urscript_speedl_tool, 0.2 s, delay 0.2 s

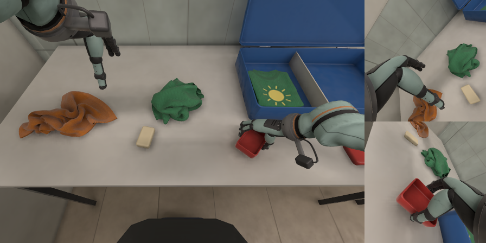R 215 438 221, 0 100 0, -75 0 66, 60, tips 13 5 105, 18 77 106, 3 77 105. L -146 206 267, 0 100 0, 0 0 -100, 81, tips 13 10 103, 18 -89 104, 3 -90 105. Base. Head 0 44. Camera 496, 0 83 55, 100 0 0

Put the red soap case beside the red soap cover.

speedl(in_tool([-0.139, -0.139, 0.002, 0.01, -0.02, 0.67]), a=5) # right
rq_move(111) # right
set_thumb([0.000, 0.000, 0.000]) # right
set_index([0.000, 0.000, 0.000]) # right
set_middle([0.000, 0.000, 0.000]) # right
speedl(in_tool([0.000, 0.000, 0.000, 0.00, 0.00, 0.00]), a=5) # left
rq_move(0) # left
set_thumb([0.000, 0.000, 0.000]) # left
set_index([0.000, 0.000, 0.000]) # left
set_middle([0.000, 0.000, 0.000]) # left
set_base([0.000, 0.000, 0.00])
set_head([0.00, 0.00])
